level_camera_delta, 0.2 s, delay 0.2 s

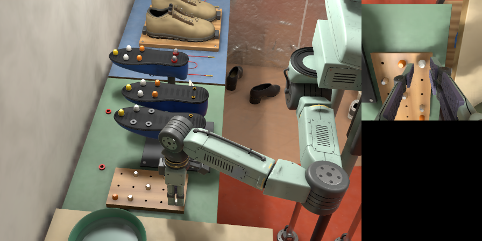R -9 1050 776, 0 100 0, -11 0 -99, 30. Base. Camera 1869, 0 70 71, 100 0 0

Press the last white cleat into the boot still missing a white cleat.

R500506499500500500500 B500500500
